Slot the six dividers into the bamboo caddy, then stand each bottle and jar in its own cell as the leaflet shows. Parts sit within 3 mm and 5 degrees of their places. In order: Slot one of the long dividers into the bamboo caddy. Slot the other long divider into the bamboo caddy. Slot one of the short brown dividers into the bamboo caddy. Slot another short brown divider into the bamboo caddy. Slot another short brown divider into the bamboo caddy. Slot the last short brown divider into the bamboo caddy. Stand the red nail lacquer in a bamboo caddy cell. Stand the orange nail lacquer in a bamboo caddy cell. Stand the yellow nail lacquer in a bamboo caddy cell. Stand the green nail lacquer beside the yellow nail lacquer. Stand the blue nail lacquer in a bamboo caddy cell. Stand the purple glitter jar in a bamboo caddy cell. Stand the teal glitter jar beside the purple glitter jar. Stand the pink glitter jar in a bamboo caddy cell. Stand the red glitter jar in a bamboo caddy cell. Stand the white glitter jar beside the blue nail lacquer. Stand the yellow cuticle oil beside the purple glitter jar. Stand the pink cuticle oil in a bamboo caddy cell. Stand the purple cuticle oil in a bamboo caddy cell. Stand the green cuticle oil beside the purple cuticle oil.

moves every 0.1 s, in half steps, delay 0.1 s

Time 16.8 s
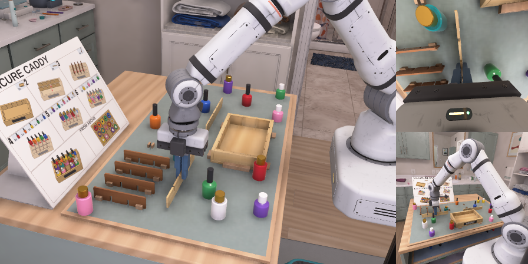C530 R498644444501600501596499472003e568530462

R543428555501500498500
R557446574
R565470584
R570490590503498499500
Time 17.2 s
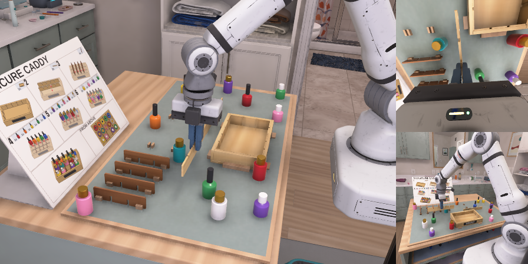C530 R508630455501600501596499472003e580520468

R571500592
R571506592
R569512591503500499500
R570516590504500498500
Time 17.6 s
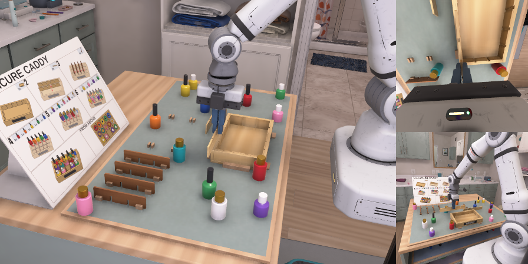C530 R522630474501600501596499473003e592513476

R566518585
R555522570
R536526550503500499500
R517518525
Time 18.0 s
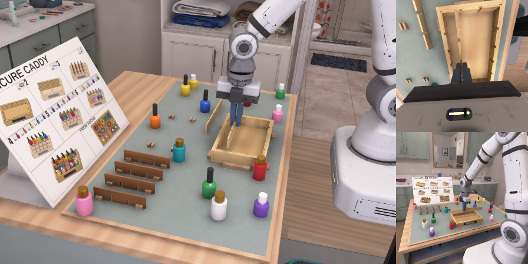C530 R535634490502600502596499473003e599510482

R506508509
hold
hold
hold
R502506497
